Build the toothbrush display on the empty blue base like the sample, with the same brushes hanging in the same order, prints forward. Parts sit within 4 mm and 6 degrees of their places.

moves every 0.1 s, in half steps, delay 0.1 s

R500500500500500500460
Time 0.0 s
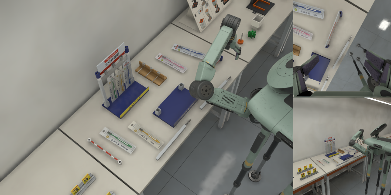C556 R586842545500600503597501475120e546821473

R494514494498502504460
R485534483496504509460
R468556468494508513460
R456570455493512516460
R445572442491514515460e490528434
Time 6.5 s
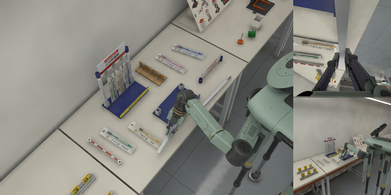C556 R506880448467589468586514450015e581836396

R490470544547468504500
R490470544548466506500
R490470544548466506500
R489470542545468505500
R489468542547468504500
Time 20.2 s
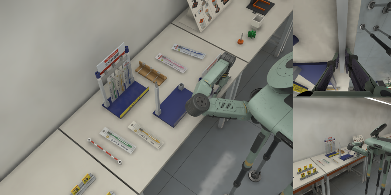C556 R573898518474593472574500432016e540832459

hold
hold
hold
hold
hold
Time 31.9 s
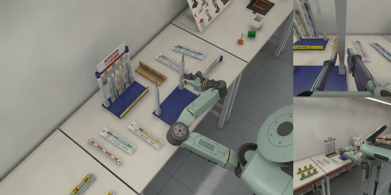C556 R531872530429537559564500577031e515844426

hold
hold
hold
hold
hold
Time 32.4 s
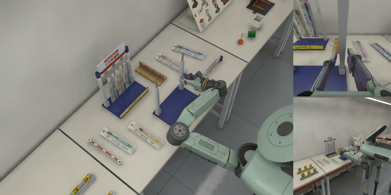C556 R531872530429537559564500577031e515844426

hold
hold
hold
hold
hold
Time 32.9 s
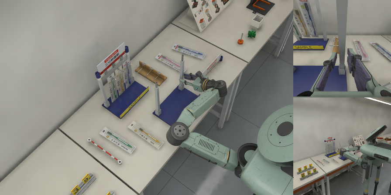C556 R531872530429537559564500577031e515844426

hold
hold
hold
hold
hold
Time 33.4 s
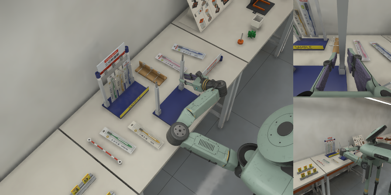C556 R531872530429537559564500577031e515844426

hold
hold
hold
hold
hold
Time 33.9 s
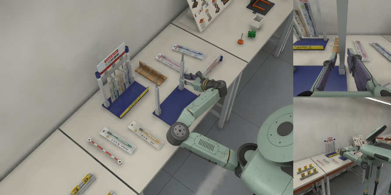C556 R531872530429537559564500577031e515844426

hold
hold
R518492484
R534486467
R528478447503510498500
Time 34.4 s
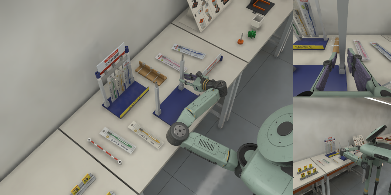C556 R531872530429537559564500577031e515843426

R512476432507522493500
R481476423512534488500e447566342
R456474421517544485500
R447468418521550485500
R459458415525550487500
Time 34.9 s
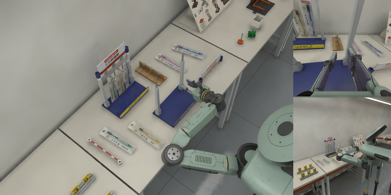C556 R533867514444537574577491563031e506853395

R474444415529546489500e550584300
R485434415531540493500e566558332
R496428420531534497500
R502424423532528499500
R507418423532524499500
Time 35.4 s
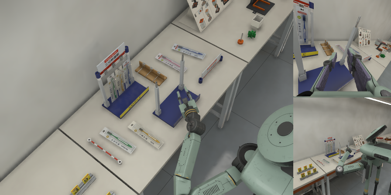C556 R526852490484518597594472521031e518872347

R510420428532520502500
R509418431532516502500
R509424435530514503500
R509442450523512502500
R508460467517508501500
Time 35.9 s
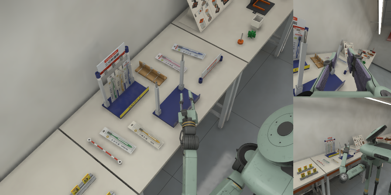C556 R528831471500491600596471497031e532883332

R503478486510504501500
R501492494
hold
hold
hold
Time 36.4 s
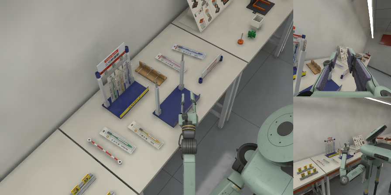C556 R529825466504483598596473491031e532891334

R496496500500502496500
R488490500502502485500e499490498
R476480499506504468500e500480493
R457468496511506453500e503466486
R437456494515508437500e500458488
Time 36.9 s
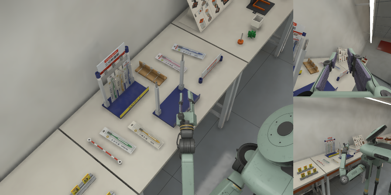C556 R525822466504479598590458488031e532889333

R417448488518506423500e502450487
R390440478524504410500e506442480
R364436466531502401500
R339438452539498396500
R315442433548492391500
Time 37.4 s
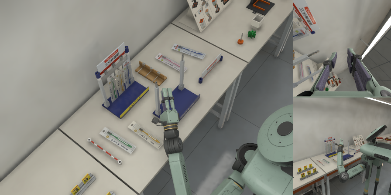C556 R497807460485462591534411469031e532875330

R302452408556486393500
R293462381564480395500e524412485
R300474358572474404500e528410488
R316484339578468414500e527408495
R342494325579464426500e528416499
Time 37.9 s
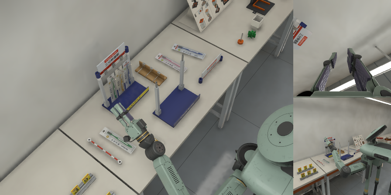C556 R450797435437456564469439427031e537855326

R371502318577462438500e527424502
R400504322574460452500e523430507
R430504337567460463500e521440508
R455506363557466474500e519450507
R472506390545472482500e516460507
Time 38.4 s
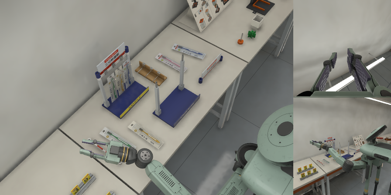C556 R417797386404473507487521403031e543837327

R486504424530480488500e510474505
R494502457517486494500e506484506
R498502482e502492503
hold
hold
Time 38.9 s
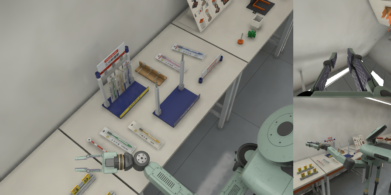C556 R414798372403480489502540408031e546831328

hold
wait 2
R499498503e482536494
Re464576492
Re457594496
Re455592507
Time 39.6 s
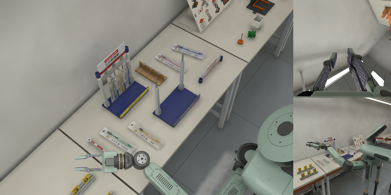C556 R414798372403480489502540408031e542838327

Re456596513
Re455594523
Re456586532
R500500500
hold
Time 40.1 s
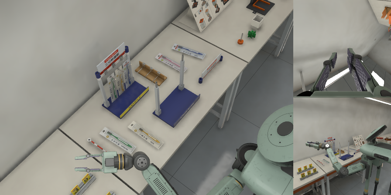C556 R414798372402481490502540408031e530862331

hold
hold
R500500500
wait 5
R499502498
hold
hold
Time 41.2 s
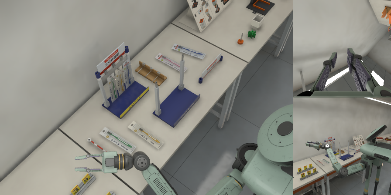C556 R414798372403480489502540408031e530864332

hold
Re494514506
R501498502
Re465566543
hold
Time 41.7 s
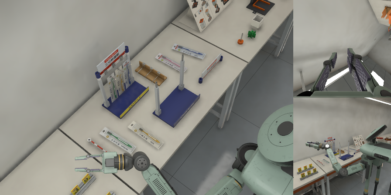C556 R414798372403480489502540408031e529865333

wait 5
R499500498
hold
Re439612587
R500502500
hold
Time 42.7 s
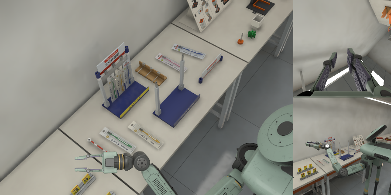C556 R414798372403480489502540408031e529865333

hold
R497498499501500502500
R480494494509500511500
R459488487519498519500
R441486480527496528500
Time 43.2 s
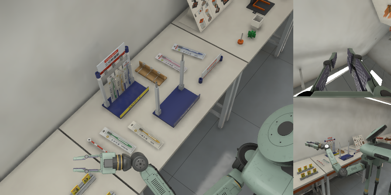C556 R411797371404476488500544410031e528867334

R432480478528496534500e451540573
R426482475530496538500e445534590
R428480474532494537500e443520606
R432484478531494535500e451506610
R434486480530496533500e456476604
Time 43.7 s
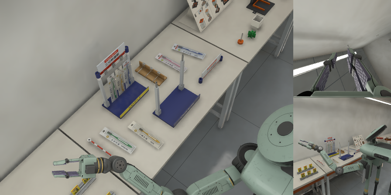C556 R393791365415453475487565425031e515875355

R444492485524496527500e468456585
R456494490518498522500
R476494496511498514500
R489498497
hold
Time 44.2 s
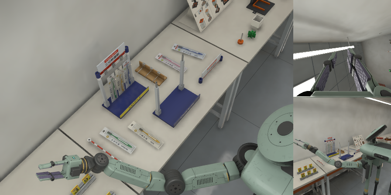C556 R382789362426443464474572436031e507865374

hold
hold
R500498500
R499496503502502499500
R500494507503504498500
R497490511506506499500e495502515
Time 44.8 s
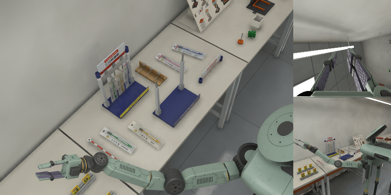C556 R382788362426443464474573437031e507864375

R496488517508508498500
R493486523510512496500
R495482526511514498500e494490525
R495478529511516498500e496490531
R494478536513520499500e495490534
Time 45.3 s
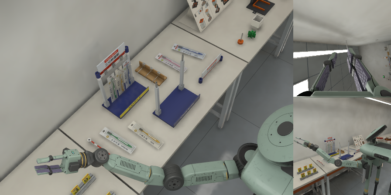C556 R380785367421448467470579446031e506863380

R495476538516522499500e497488537
R496480543516522499500e497490542
R496478547515524502500e501490547
R499478548518526506500e500490545
R501480547521528508500e500490549
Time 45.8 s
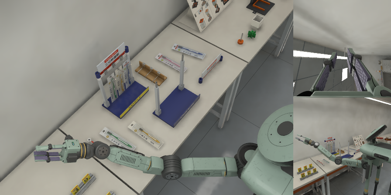C556 R379778378416451478460585465031e506860390

R502482546522526510500e503490550
R502488546523524511500e503490550
R502496541525524513500e504490556
R503504538527522514500
R500512535531516512500
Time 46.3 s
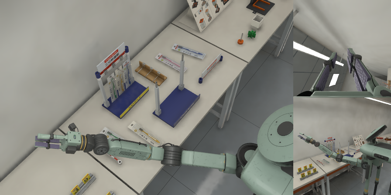C556 R380775390417446487446584495031e506857404

R497526530531512509500
R494540532535510507500
R490556530535508504500e514498557
R489570535538504500500e519502557
R486586534537500496500
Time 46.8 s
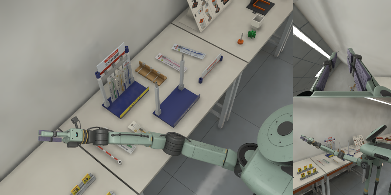C556 R379783398419445480442578523031e510855419

R485594544534500491500
R487602551534500486500
R489612558533500482500
R491612562529500478500e524500546
R494614567526500477500
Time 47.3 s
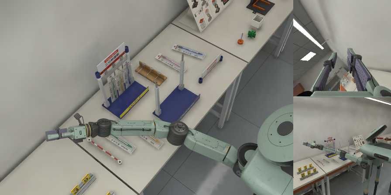C556 R375812412414464464450571550031e515856433

R498612569523500476500
R505608572520502476500
R509596567518502475500
R509582560514502477500
R509570556512502481500
